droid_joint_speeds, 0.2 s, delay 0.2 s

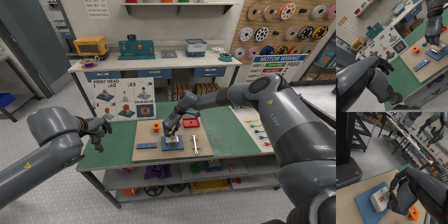R joints 88 47 -126 65 -10 58 62, 575 -139 103, 0 0 -100, -33 94 0, 1, tips 17 33 107, 25 57 109, 6 44 75, -13 41 66. L joints 26 63 -30 142 42 -87 57, 482 158 263, 0 0 -100, -99 15 0, 69, tips 17 -4 124, 27 -89 125, 6 -90 125, -13 -40 66. Torso joints 758. Camera 132 -19 669, 73 -17 -66, -22 -98 0

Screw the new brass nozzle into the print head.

[0.06, 0.49, 0.00, 0.82, 0.14, -1.20, 0.94, 1.00, 0.005, 0.022, 0.000, 0.004, 0.007, -0.003, 0.000, 0.000, 0.000, 0.000, 0.000, 0.000, 0.01, -0.01, -0.01, -0.01, 0.00, -0.01, 0.00, 0.29, 0.000, 0.000, 0.000, 0.000, 0.000, 0.000, 0.000, 0.000, 0.000, 0.000, 0.000, 0.000, 0.000]
